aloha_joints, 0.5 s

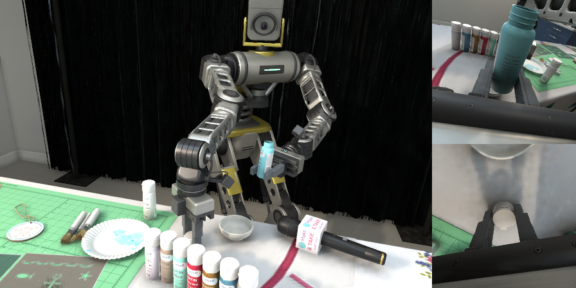R joints 76 16 86 34 104 83 -144, 520 -530 20, 0 0 -100, 100 7 0, 32. L joints 56 -18 -72 45 -45 12 -85, 502 -328 136, 30 -95 -8, -95 -31 6, 31. Torso joints 324. Camera 1096 -808 481, -81 47 -34, 49 87 3
[0.977, -0.322, -1.254, 0.788, -0.783, 0.216, -1.487, 0.28, 1.320, 0.280, 1.498, 0.588, 1.823, 1.450, -2.519, 0.29, 0.324]

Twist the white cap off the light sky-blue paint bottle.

[0.966, -0.328, -1.234, 0.779, -0.784, 0.227, -1.507, 0.23, 1.312, 0.286, 1.501, 0.572, 1.827, 1.439, -2.510, 0.47, 0.324]
